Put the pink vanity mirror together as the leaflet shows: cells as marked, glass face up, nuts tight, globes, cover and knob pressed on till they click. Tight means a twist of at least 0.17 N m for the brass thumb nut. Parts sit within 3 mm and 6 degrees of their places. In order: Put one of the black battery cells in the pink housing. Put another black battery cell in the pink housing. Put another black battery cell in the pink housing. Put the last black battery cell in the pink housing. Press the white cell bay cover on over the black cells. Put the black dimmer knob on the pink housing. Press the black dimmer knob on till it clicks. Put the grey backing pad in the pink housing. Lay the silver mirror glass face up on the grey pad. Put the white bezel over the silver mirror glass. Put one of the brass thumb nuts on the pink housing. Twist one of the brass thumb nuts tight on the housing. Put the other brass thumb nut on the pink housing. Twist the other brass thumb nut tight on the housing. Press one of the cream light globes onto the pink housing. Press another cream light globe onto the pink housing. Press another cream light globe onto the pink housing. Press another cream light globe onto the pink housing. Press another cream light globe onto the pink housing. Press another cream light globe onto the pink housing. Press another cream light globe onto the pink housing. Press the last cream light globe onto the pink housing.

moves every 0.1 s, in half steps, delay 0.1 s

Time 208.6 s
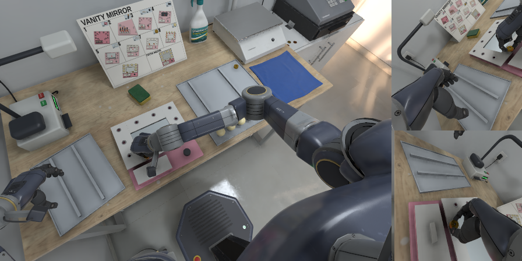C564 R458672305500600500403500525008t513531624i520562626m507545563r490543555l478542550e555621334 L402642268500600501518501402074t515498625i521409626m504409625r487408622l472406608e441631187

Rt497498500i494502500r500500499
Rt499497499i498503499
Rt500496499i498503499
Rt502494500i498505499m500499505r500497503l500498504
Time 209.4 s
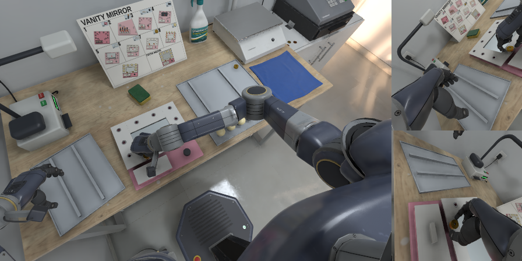C564 R458672305500600500403500525018t514523624i516569625m507544569r490541560l478540554e555621333 L402642268500600501518501402074t515498625i521409626m504409625r487408622l472406608e441631187

Rm500500502r500500504l500500502
Ri499500500m500500502
Rr500500502l500500502
hold
Rm499500501l501500502
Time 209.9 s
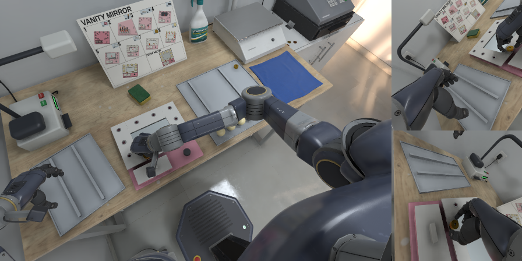C564 R458672304500600500403500525017t515524624i515569625m507544573r490540566l478540558e555621333 L402642268500600501518501402074t515498625i521409626m504409625r487408622l472406608e441631187

hold
Rm500500501
R504500498
Rl500499500
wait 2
Rt500499500i500501500
hold
R508490508500502500500
R516472517500504500500
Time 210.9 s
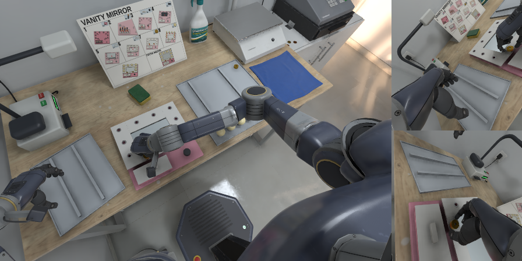C564 R458672304500600500403500525018t515524624i515570625m507544574r490540566l479539559e555621333 L402642268500600501518501402074t515498625i521409626m504409625r487408622l472406608e441631187

R534468540500512500500
R558480571500520500500
R575492590500526500500e580504520
R579498594500528500500e583500517
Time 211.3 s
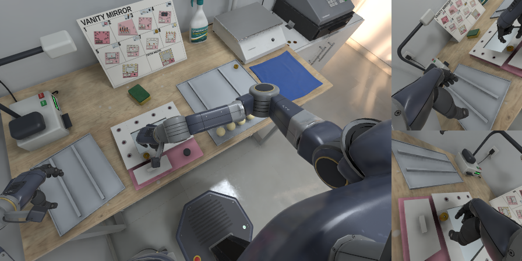C564 R465667314500600500406500534019t515523624i515570625m507544574r490540566l479539559e563621336 L402643268500600501518501402074t515498625i521409626m504409625r487408622l472406608e441631187

R578500595500528500500e582502509
R577500593500526500500e580502503
R577498593502526499500e575500498
R577498593501528497500e569500494
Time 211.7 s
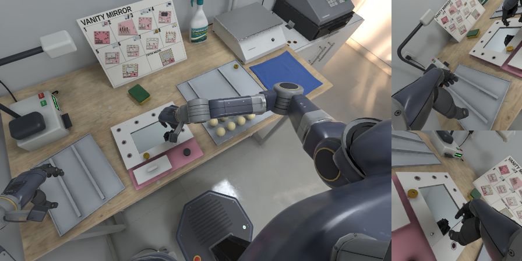C564 R482667335499600500415499553019t515523624i515570625m507544574r490540566l479539559e582621339 L402642268500600501518501402074t515498625i521409626m504409625r487408622l472406608e441631187

R577498593499528498500e564498492
R578500595500528500500e561494491
R578498595500528500500e556494489
R578498595500526500500e550492490
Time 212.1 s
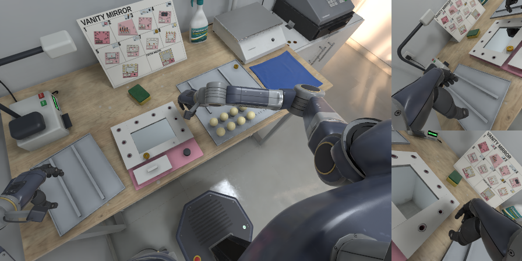C564 R499667356499600500428500570019t515523624i515570625m507544574r490540566l479539559e598621337 L402642268500600501518501402074t515498625i521409626m504409625r487408622l472406608e441631187

R578498595500526500500e542492491
R578498595502528499500e534492492
R577498593502528499500e527492493
R577500593500528500500e520490496
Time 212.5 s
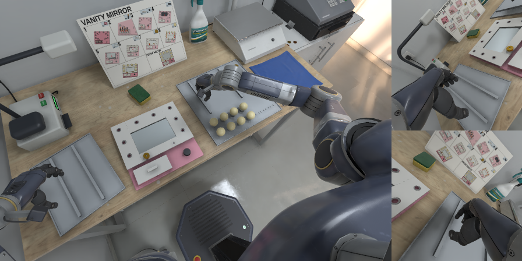C564 R516667377500600500444500583019t515523624i515570625m507544574r490540566l479539559e608619334 L402642268500600501518501402074t515498625i521409626m504409625r487408622l472406608e441631187

R577498593500528500500e514490498
R577498593500528500500e508488503
R578498595502528499500e503486507
R575498594502526499500e496484510
